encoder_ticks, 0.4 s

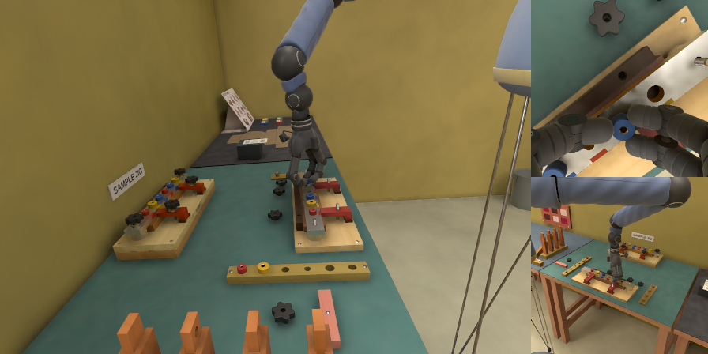R joints 91 44 -124 117 -64 -14 -76, 579 -278 64, -4 -7 -100, -56 -82 8, 11, tips 0 -17 158, 15 17 161, -15 17 160. Torso joints 873. Camera 511 585 426, 21 -91 -36, -98 -19 -9
3078,2551,637,3383,1319,1887,1189,11,0,-17,158,15,17,161,-15,17,160,873

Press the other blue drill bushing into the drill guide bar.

3068,2549,636,3374,1326,1881,1182,0,0,-7,153,15,7,155,-15,8,156,873
